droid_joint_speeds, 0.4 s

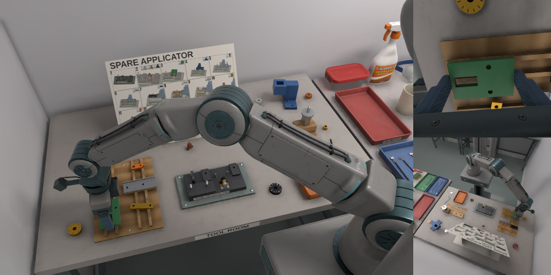R joints -50 63 22 63 -22 58 -17, 383 581 849, 0 1 -100, 100 -1 0, 86. Torso joints 538. Base. Camera -194 429 1677, 68 -16 -72, -25 -97 -2

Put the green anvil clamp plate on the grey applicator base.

[0.32, -0.47, 0.02, 0.82, 0.01, -0.32, -0.07, 0.31, 0.000, 0.000, 0.000, 0.000]
